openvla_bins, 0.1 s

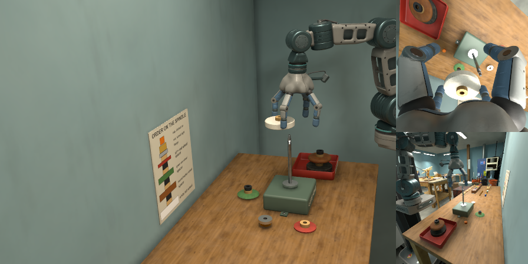R 332 -47 1440, 4 95 32, -65 27 -71, 133, tips 0 -74 158, 73 0 158, 0 79 157, -79 0 157. Base. Camera 724, -8 -94 -32

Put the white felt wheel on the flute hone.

133 135 122 127 119 124 188 128 128 128 128 128 128 128 127 128 130 128 128 128 128 128
